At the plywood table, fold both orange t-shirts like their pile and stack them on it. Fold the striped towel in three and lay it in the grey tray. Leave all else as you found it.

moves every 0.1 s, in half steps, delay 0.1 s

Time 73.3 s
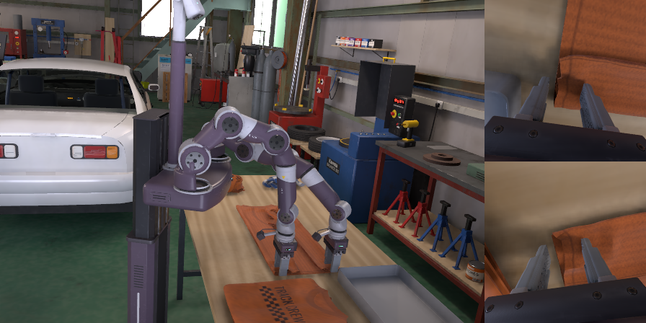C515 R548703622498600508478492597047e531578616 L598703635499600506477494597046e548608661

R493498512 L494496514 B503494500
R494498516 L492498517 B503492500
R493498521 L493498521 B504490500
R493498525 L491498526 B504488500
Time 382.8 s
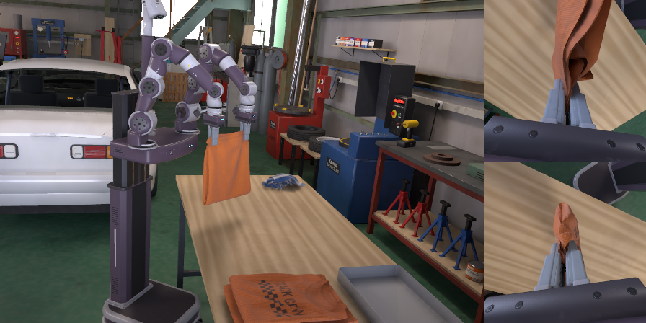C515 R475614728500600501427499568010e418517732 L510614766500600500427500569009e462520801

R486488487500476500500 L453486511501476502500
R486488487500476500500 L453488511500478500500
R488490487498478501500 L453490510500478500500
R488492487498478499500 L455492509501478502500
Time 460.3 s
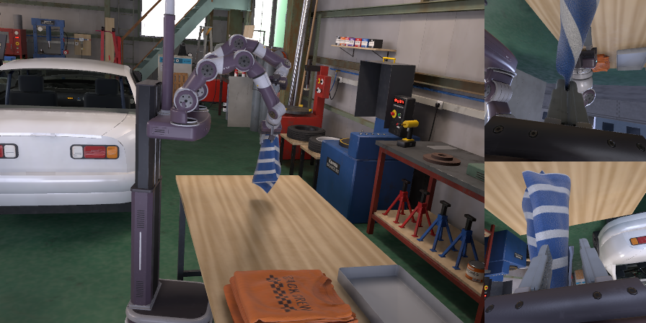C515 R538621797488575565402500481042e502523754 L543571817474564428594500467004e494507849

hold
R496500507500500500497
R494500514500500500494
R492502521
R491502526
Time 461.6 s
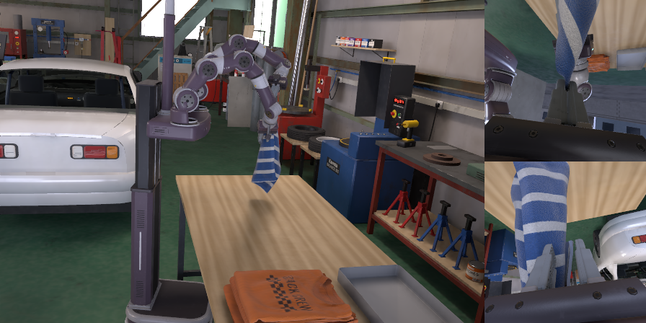C515 R535623809488575565402500482031e501524761 L543571817474564428594500467004e494507849

hold
hold
R497498497500500500492
hold
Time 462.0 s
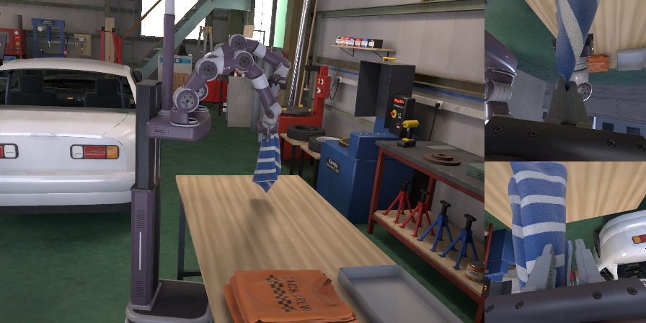C515 R535623810488575565402500482031e501525762 L543571817474564428594500467004e494507849

R498498499500500500492
hold
R498498499500500500493
hold
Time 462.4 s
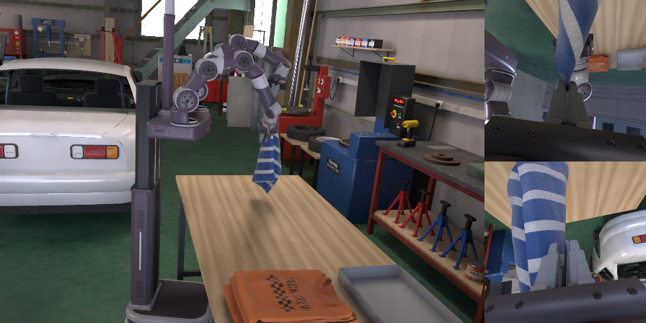C515 R535623810488575565402500482009e501525762 L543571817474564428594500467004e494507849

R498498499499500498496
hold
R498498499500500500497
hold
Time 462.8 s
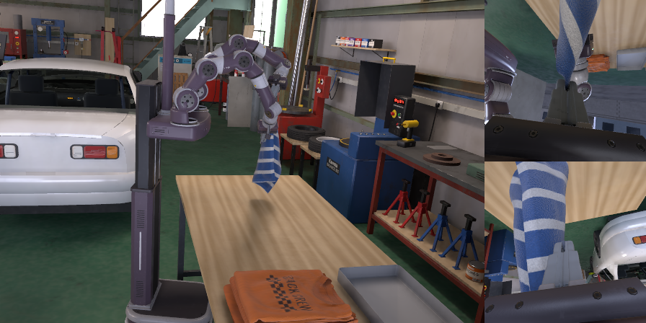C515 R535623810489576565402500482003e500524762 L543571817474564428594500467004e494507849

hold
hold
hold
hold
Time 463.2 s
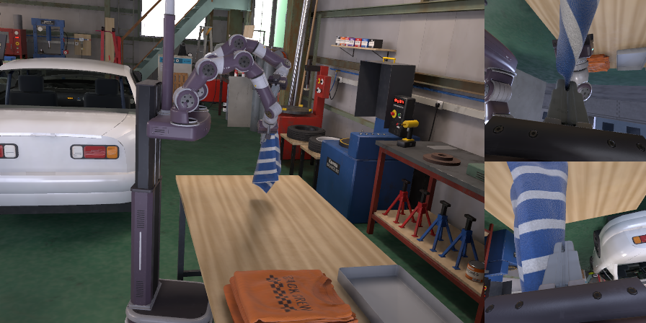C515 R535623810488575565402500482003e501524762 L543571817474564428594500467004e494507849

hold
hold
hold
hold
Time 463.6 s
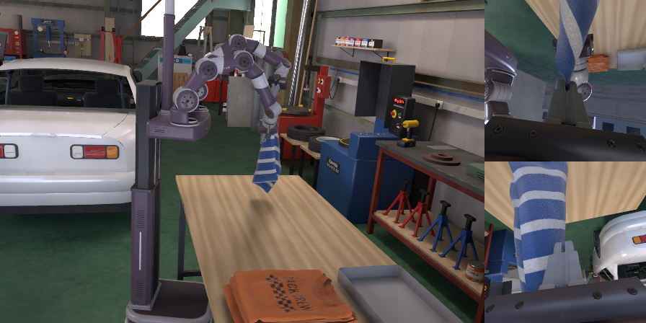C515 R535623810488575565402500482003e501524762 L543571817474564428594500467004e494507849

hold
hold
hold
hold
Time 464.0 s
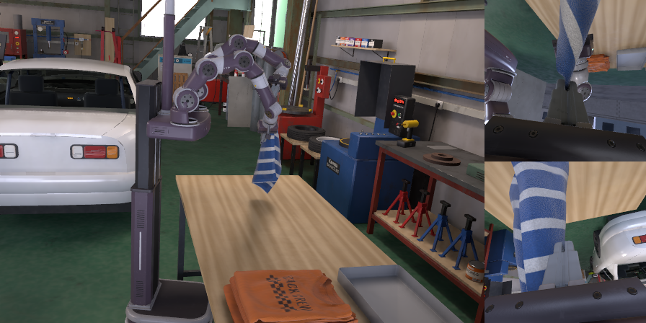C515 R535623810488575565402500482003e501524762 L543571817474564428594500467004e494507849

hold
hold
hold
hold
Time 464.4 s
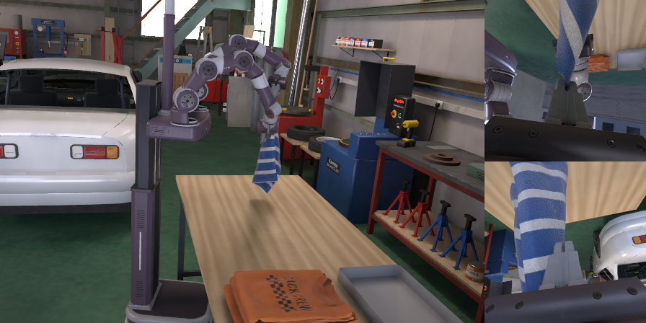C515 R535623810488575565402500482003e501524762 L543571817474564428594500467004e494507849

hold
hold
hold
hold
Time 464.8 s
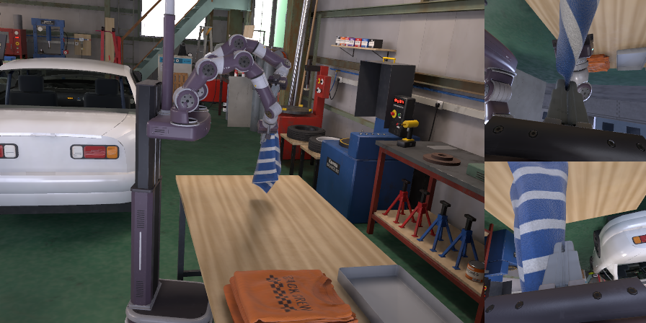C515 R535623810488575565402500482003e501524762 L543571817474564428594500467004e494507849

hold
hold
hold
hold
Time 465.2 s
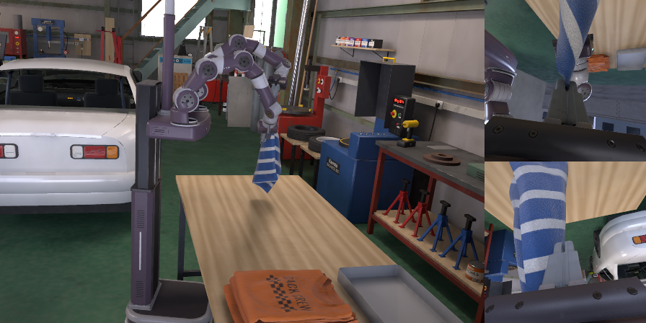C515 R535623810488575565402500482003e501524762 L543571817474564428594500467004e494507849

hold
hold
hold
hold
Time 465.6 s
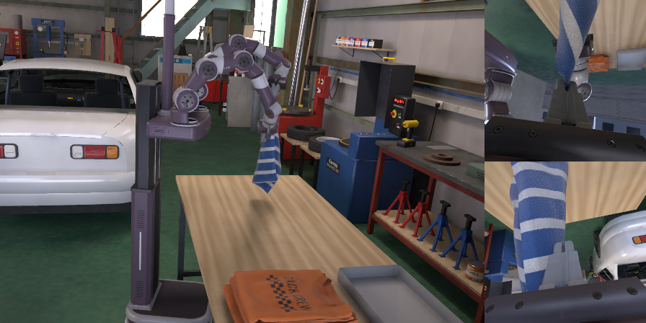C515 R535623810488575565402500482003e501524762 L543571817474564428594500467004e494507849

hold
R498492499e504494501 L498492499e502494499
R498476499e504478501 L498476499e502480499
R498460499e502464499 L496460499e502464499
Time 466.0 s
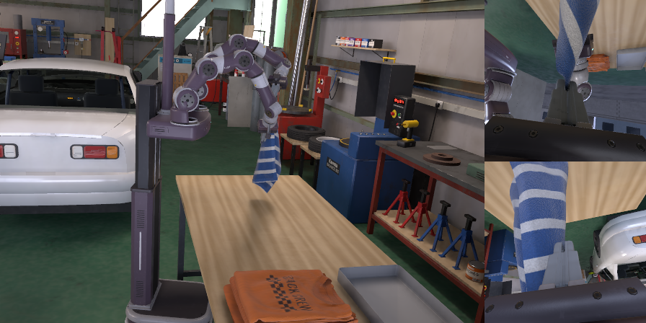C515 R535622810488575565402500482003e501524762 L543570817474564428594500467004e494507849

R496452499e500458500 L495452497e500458500
R496452499e500458500 L495452497e502458499
R498460499e504464501 L498460499e504462501
R498476499e506478500 L498476499e504476501
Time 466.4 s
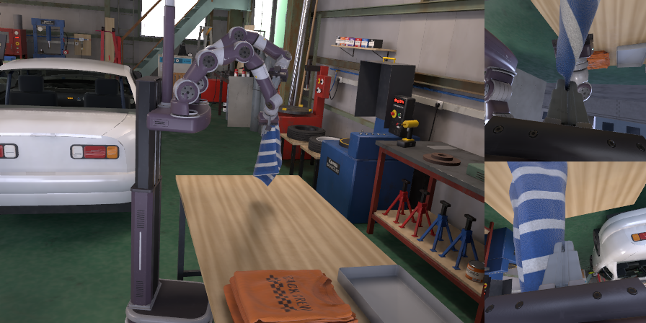C515 R535612810488575565402500482003e500514762 L542560817475564428594500467004e493498849

hold
hold
R498498499 L498498499
hold
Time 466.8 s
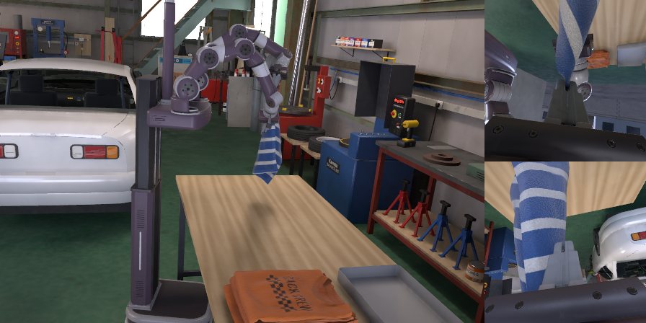C515 R535611810488575565402500482003e501511762 L543558817474564428594500467004e494495849

hold
hold
hold
hold
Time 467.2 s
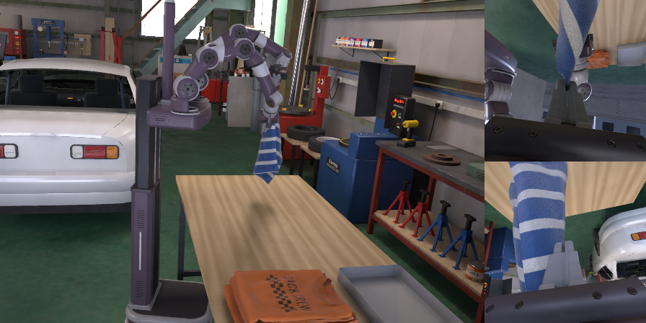C515 R534610810488575565402500482003e501511762 L543558817474564428594500467004e494495849

hold
hold
hold
hold
R499498496 L496498499500492500500
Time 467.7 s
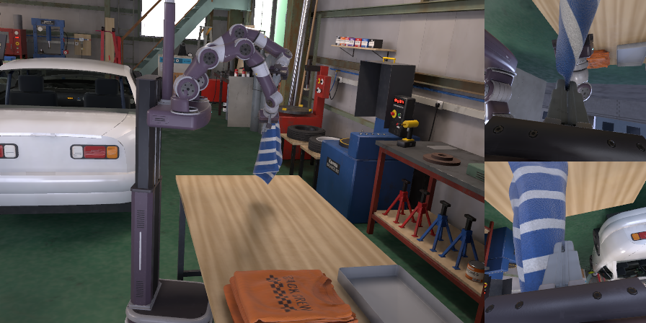C515 R535611810488575565402500482003e501511762 L543558817474564428594500467004e494495849

R498498492 L496498499500484500500
R497496488498502499500 L496498499502478499500
R496496487496502499500 L496498499502474499500
R498496486496502499500 L496498499501472498500
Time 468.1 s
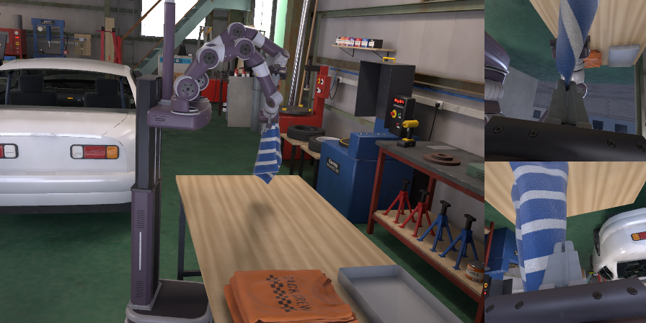C515 R535611809489576564402500482003e500511761 L543558817480564426597500474004e490492849

R498496486496502499500 L496498499501472498500
R498494486496502499500 L498498499502472499500
R498494486496502499500 L498500499502472499500
R500496485496502499500 L496500499502472499500
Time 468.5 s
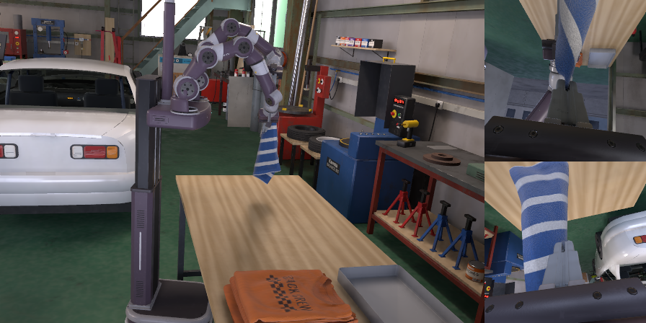C515 R535610806490578562401500484003e499509760 L542558817499565424600499498004e482488849

R497494484496502499500 L496500499502472499500
R497494484496502499500 L496500499502470499500
R497494484496502499500 L496500499502470499500
R496494485496502499500 L496500501501472498500
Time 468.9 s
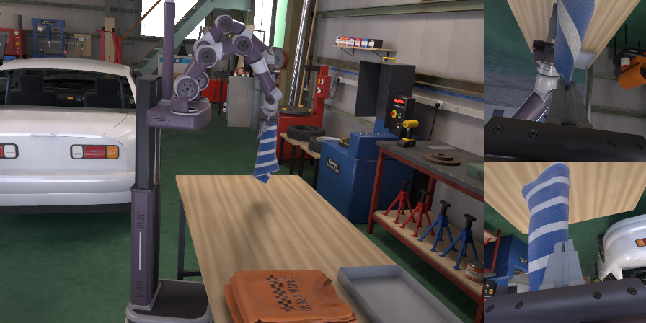C515 R535609803492580559401500486003e498507759 L542559817515566427598499520004e474485847

R498494486496502499500 L496500501502472499500
R498492486496502499500 L496500501500472500500
R497492484494502500500 L496500499501472502500
R497492482494502500500 L494500500501472502500
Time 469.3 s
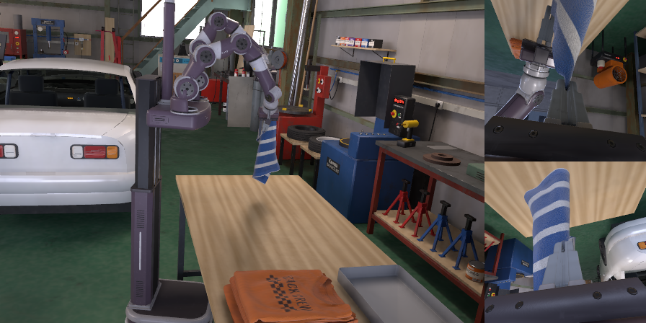C515 R535608799493582557401500487003e497506758 L542559817531566432592498540004e467482845

R497492482494502500500 L494500500501472502500
R497492482494504500500 L494502502501472502500e475488493
R497492482494504500500 L496502501501472502500
R497490482496502499500 L496502501501470502500
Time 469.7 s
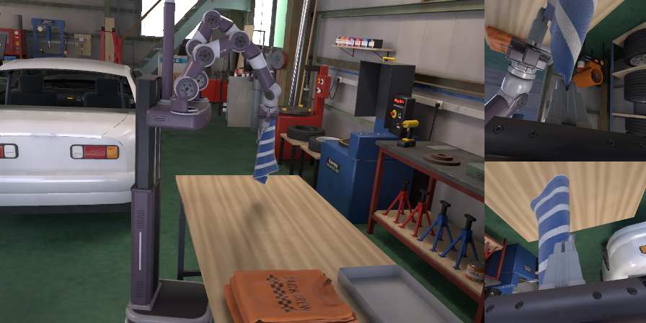C515 R535606796494585553401500489003e495503757 L541560817544567440581499559004e460480843

R497490482496502499500 L494502502499470502500e477490492
R495488483493502498500 L494502500499472502500
R497488482493502498500 L494504500501472502500
R494488481494502500500 L492504502502472501500
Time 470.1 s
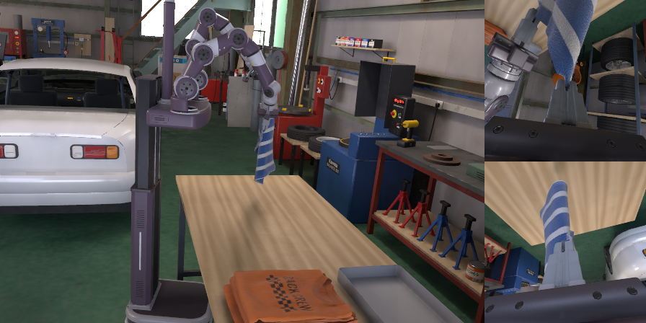C515 R534604792496587549400500491003e493500756 L541561818555568451566501575004e454478842

R494488479492504500500 L490506503503472503500
R494484479490504501500 L490506503503472503500
R494482479489504499500 L490506503504472505500
R493482477489504499500 L490508503506472505500
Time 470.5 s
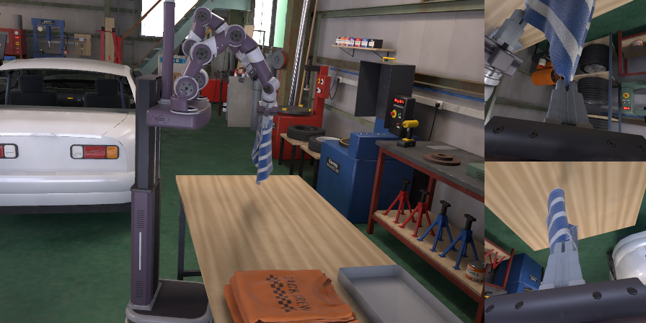C515 R534602788497590544400500493003e491497755 L540562818563570465549500587004e449478841

R491482478489504499500 L490510503506474505500
R491482478490504501500 L490508503506474505500
R491482478490504501500 L488510503506472505500
R491486478489504499500 L490512501506472505500
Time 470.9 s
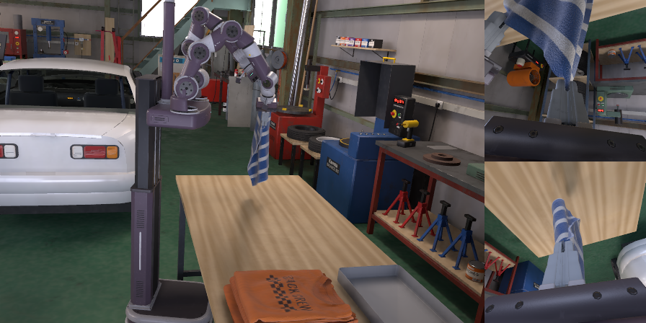C515 R532598783499593537400500496003e486494754 L538564819566573481530498595004e448478841

R489488478491502498500 L490512501504472507500
R490488480492502500500 L488512501502472508500
R492488479490504501500 L487514499502474508500
R492488479490504501500 L489516499504474507500
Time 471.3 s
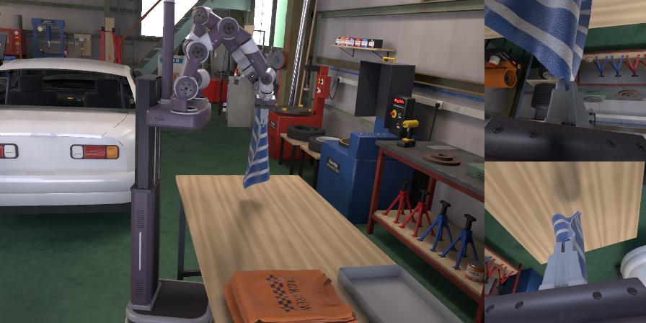C515 R531595778500595531400500498003e483491753 L536567819564576497509496600004e450477840

R491490482492502500500 L489516499504474507500
R491492484492502500500 L489514499502478506500
R493494490 L491510498501484504500
R494496495
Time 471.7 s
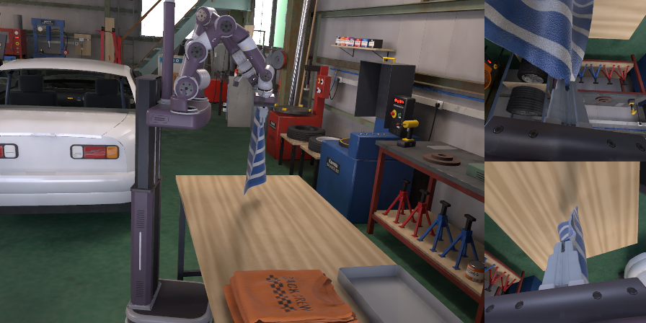C515 R530593774500597524400500501003e480489753 L534571819560579511490493599004e454478837

R498498499
hold
hold
hold
